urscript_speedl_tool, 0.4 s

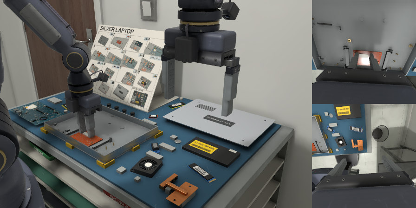R 68 188 467, 0 100 0, 76 0 -65, 110. L -214 397 748, 0 100 0, 75 0 -66, 33. Base. Camera 431, -1 39 92, 100 2 0

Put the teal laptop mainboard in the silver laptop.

speedl(in_tool([0.000, 0.000, 0.000, 0.00, 0.00, 0.00]), a=5) # right
rq_move(0) # right
speedl(in_tool([-0.005, -0.032, -0.087, 0.00, 0.00, 0.00]), a=5) # left
rq_move(179) # left
set_base([0.000, 0.000, 0.000])
